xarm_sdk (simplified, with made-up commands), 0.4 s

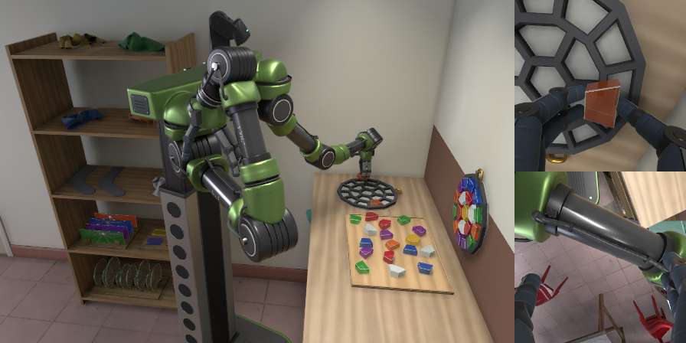R 232 -342 1447, 0 0 -100, 100 0 0, 126, tips 0 -75 146, 12 74 147, -12 74 147. L 274 838 875, 0 -1 -100, -54 84 -1, 30, tips 0 25 145, 12 -23 146, -12 -22 147. Base. Camera 754 -1014 1855, -45 76 -46, 87 50 -2
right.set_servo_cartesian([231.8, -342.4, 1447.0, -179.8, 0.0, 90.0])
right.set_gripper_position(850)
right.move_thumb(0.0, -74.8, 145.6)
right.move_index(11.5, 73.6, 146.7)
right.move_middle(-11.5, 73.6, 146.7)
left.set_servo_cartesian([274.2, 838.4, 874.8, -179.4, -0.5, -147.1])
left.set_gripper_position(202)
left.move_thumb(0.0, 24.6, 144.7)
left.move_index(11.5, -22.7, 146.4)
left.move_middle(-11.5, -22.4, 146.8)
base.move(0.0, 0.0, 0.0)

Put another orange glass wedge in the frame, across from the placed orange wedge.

right.set_servo_cartesian([231.8, -342.6, 1447.0, -179.8, 0.0, 90.0])
left.set_servo_cartesian([257.0, 863.1, 866.5, -179.8, 0.0, -144.9])
left.set_gripper_position(102)
left.move_thumb(0.0, 16.2, 142.4)
left.move_index(11.5, -16.4, 144.8)
left.move_middle(-11.5, -15.1, 144.6)
